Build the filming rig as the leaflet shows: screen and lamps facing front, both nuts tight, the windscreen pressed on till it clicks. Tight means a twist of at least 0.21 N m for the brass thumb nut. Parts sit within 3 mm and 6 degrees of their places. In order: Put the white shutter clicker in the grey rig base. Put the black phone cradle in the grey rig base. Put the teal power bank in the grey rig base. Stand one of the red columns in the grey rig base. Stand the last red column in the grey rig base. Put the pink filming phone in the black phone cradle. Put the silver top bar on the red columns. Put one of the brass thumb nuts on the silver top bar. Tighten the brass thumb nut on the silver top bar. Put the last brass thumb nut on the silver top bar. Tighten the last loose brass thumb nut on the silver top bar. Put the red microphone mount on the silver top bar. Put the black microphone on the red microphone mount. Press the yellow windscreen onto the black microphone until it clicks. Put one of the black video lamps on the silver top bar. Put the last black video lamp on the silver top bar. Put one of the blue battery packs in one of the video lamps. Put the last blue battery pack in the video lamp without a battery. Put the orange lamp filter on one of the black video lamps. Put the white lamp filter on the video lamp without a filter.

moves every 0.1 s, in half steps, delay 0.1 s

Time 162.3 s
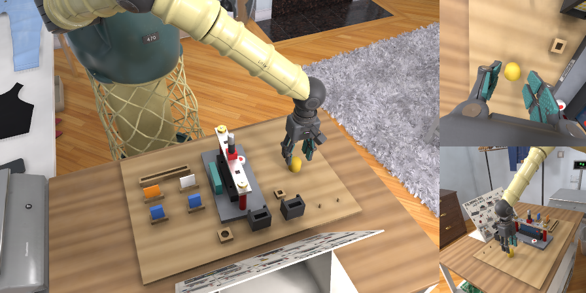C547 R551704432499600501403499475054e456572433

hold
hold
hold
hold
R499498499
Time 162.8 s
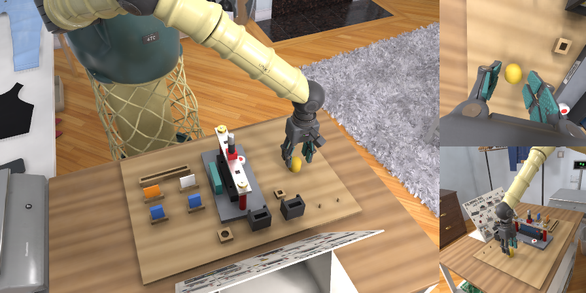C547 R552706432500600500403500475054e457574433

hold
hold
R499502501
R499512501
R499524501500500497500
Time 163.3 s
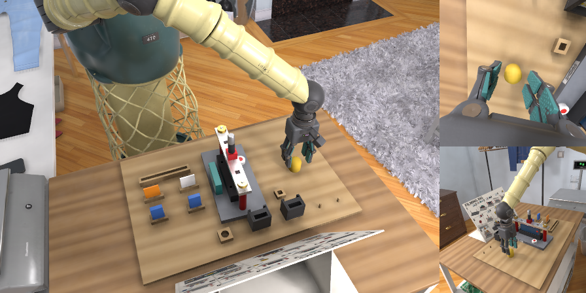C547 R551706432500600500403500475054e457574433

R500534500
R500540500
R500534500
R499520501
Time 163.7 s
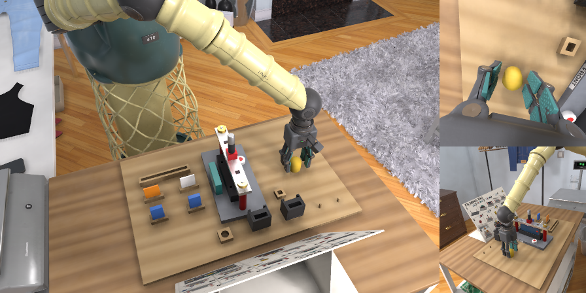C547 R551713432501600501403501475054e459577433

R499508501
R499502501500500500460
R500500500500500500460
R500500500500500500460
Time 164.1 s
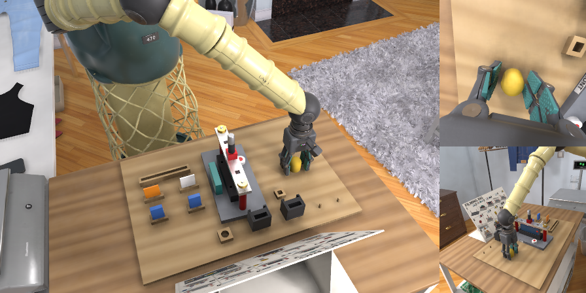C547 R551716432501600501403501475046e459579433

R500500500500500500464
R500496500
R499480501e495492497
R497458500e483476496
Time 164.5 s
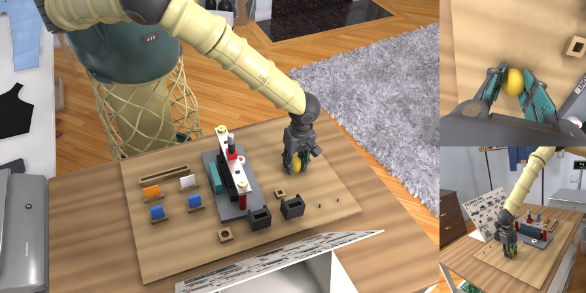C547 R551715432501600501403501475034e459579433

R490428498e472452498
R483402496e459434499
R469388493e446424497
R457388490e435422496
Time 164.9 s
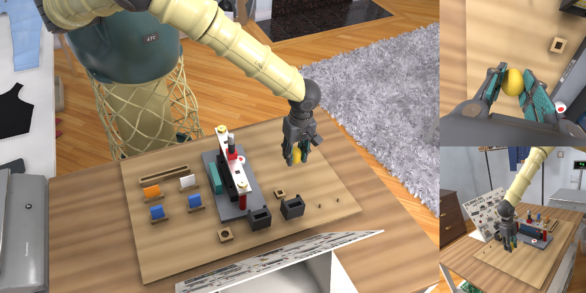C547 R548698431501600500403501475034e450565433

R443394487e427422493
R432400483e418428490
R420408480e410432489
R411418478e406436490
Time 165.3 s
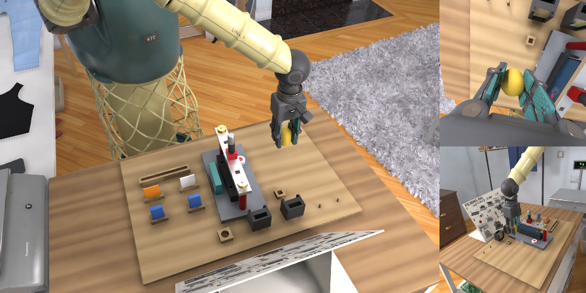C547 R536676428502600500403502475034e433548431

R404430476e402442489
R398440476e399450488
R397454474e402460489
R402470474e410470489
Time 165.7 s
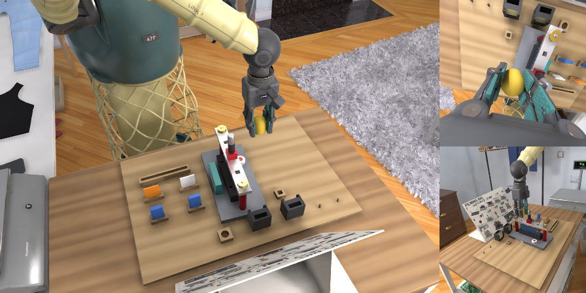C547 R515662423502600500403502475034e411536429

R427492482e440486492
R458508489500500503500e471498494
R483512496e493502495
Re500500497
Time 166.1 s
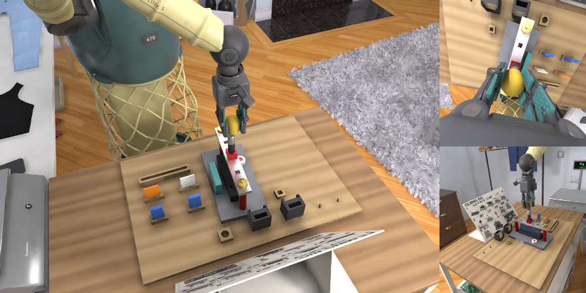C547 R501660420501600500403501475034e402535428

hold
hold
hold
R500504500501500501500
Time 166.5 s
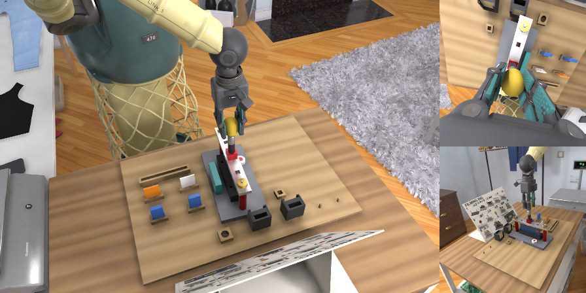C547 R501661420501600500403501475034e402534428

R500508500
R500512500
R500512500
R500510500
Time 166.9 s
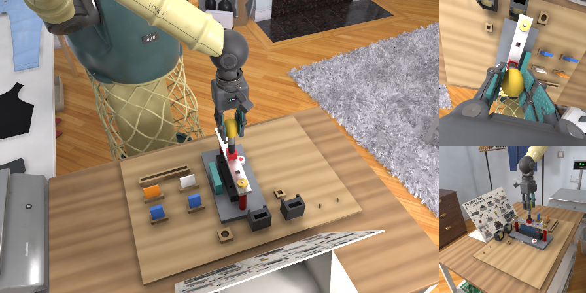C547 R501662419500600501403500475034e403535427

R500506500
R501506501
R500508503
R499510501
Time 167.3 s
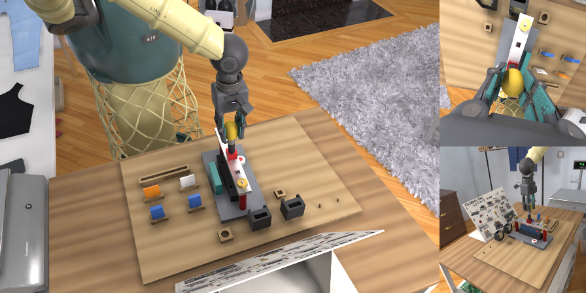C547 R501664419500600501403500475034e404536427

R500510500501500499500
R500510500
R500510500
R501510501
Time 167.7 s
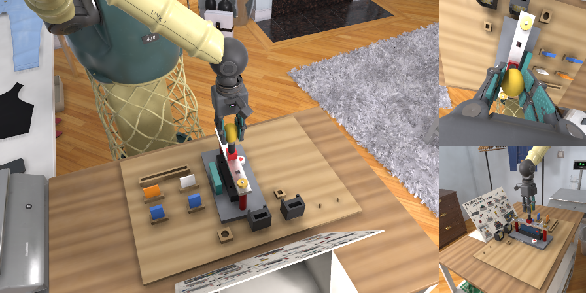C547 R501667419500600502403501475034e404537426

R501510501
R500510500
R500510500
R500510500
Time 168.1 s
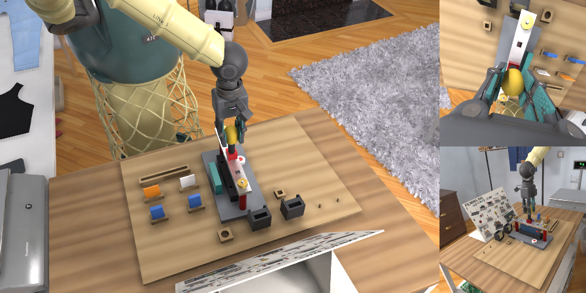C547 R501669420500600502403501475034e405538426

R500508500
R500508500
R500508500
R500506500
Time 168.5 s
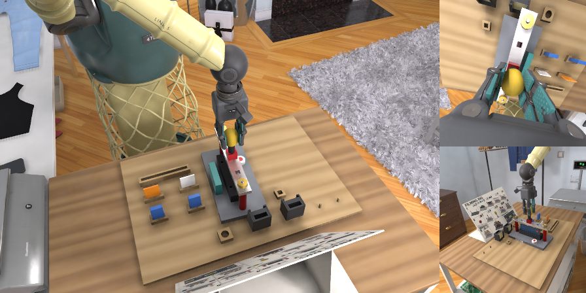C547 R501671419500600502403501475034e407539425

hold
hold
R500500500
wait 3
R500500500500500500514
hold
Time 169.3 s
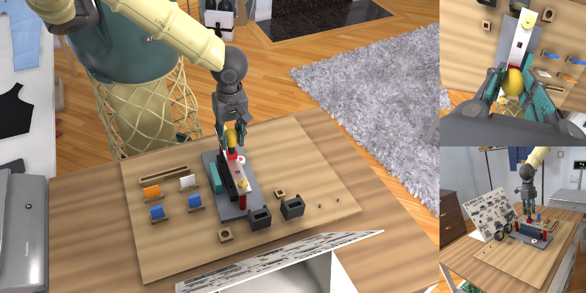C547 R501671419501600501403501475034e407539425

hold
hold
R501494501
R500478503
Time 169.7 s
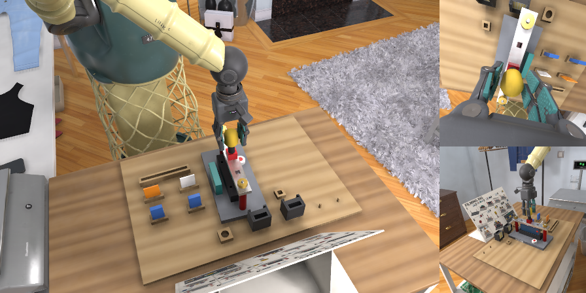C547 R501671419501600502403501475048e407539425

R499456501
R500434500e472478511
R503430497501494501500e470486503
R514454485508476503500
